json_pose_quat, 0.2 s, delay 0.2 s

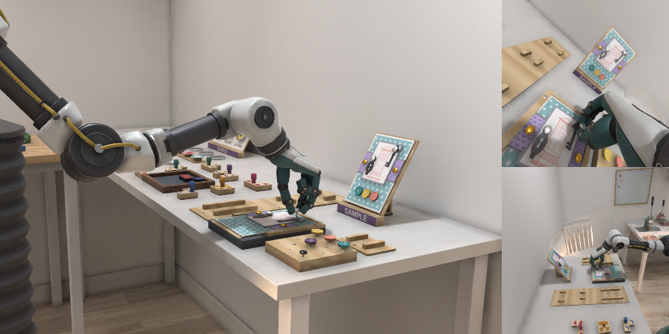R 594 -427 54, 0 -4 -100, 98 -21 1, 9, tips 14 35 124, 23 59 125, 6 59 125, -10 40 63, -21 40 56. Base. Camera -246 -1261 379, 64 74 -20, 76 -65 1
{"arm": {"position": [0.594, -0.427, 0.054], "rotation": [0.016, 0.777, 0.629, -0.013], "gripper": 0.009, "thumb": [0.014, 0.035, 0.124], "index": [0.023, 0.059, 0.125], "middle": [0.006, 0.059, 0.125], "ring": [-0.010, 0.040, 0.063], "little": [-0.021, 0.040, 0.056]}, "base": [0.000, 0.000, 0.000]}

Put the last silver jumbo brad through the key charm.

{"arm": {"position": [0.594, -0.427, 0.046], "gripper": 0.006, "thumb": [0.014, 0.036, 0.124], "index": [0.023, 0.057, 0.125], "middle": [0.006, 0.058, 0.124], "ring": [-0.010, 0.040, 0.062]}}
